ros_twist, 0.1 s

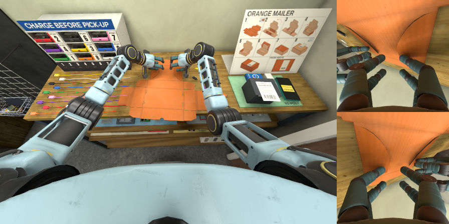R 682 -52 892, 49 50 -71, -20 86 46, 30, tips 19 -23 131, 19 23 131, -19 23 131, -19 -23 131. L 689 41 892, 47 -59 -66, 42 80 -42, 28, tips 18 21 130, 19 -23 131, -19 -23 131, -19 23 131. Base. Camera 119 -1 1353, 48 -1 -88, -2 -100 0

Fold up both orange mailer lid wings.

right_twist: {linear: {x: 0.000, y: 0.000, z: 0.000}, angular: {x: 0.00, y: 0.00, z: 0.00}}
right_gripper: {position: 0.034}
right_thumb: {thumb_x: 0.000, thumb_y: 0.000, thumb_z: 0.000}
right_index: {index_x: 0.000, index_y: 0.000, index_z: 0.000}
right_middle: {middle_x: 0.000, middle_y: 0.000, middle_z: 0.000}
right_ring: {ring_x: 0.000, ring_y: 0.000, ring_z: 0.000}
left_twist: {linear: {x: -0.005, y: -0.002, z: -0.003}, angular: {x: 0.00, y: 0.00, z: 0.00}}
left_gripper: {position: 0.027}
left_thumb: {thumb_x: 0.000, thumb_y: 0.000, thumb_z: 0.000}
left_index: {index_x: 0.000, index_y: 0.000, index_z: 0.000}
left_middle: {middle_x: 0.000, middle_y: 0.000, middle_z: 0.000}
left_ring: {ring_x: 0.000, ring_y: 0.000, ring_z: 0.000}
cmd_vel: {linear: {x: 0.000, y: 0.000}, angular: {z: 0.00}}
